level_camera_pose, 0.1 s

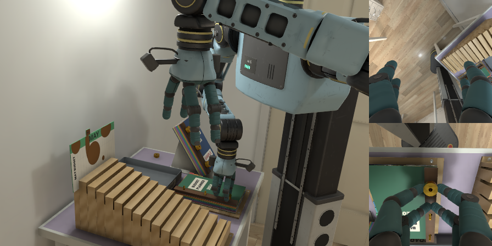R 157 602 1039, 0 100 0, -34 0 -94, 19, tips 18 -17 131, 19 18 131, -19 8 128, -19 -6 127. L 21 219 620, 0 100 0, -40 0 92, 112, tips 19 66 131, 19 -66 131, -19 -66 131, -19 66 131. Base. Camera 663, 2 33 94, 100 -6 0
R539650510500600500466500406019t500500500i500500500m500500500r500500500 L505555405500600500460500592112t500500500i500500500m500500500r500500500 B500500500

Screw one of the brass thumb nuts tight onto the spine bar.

R541650512500600500416500445004t500509497i500487495m500497498r500502499
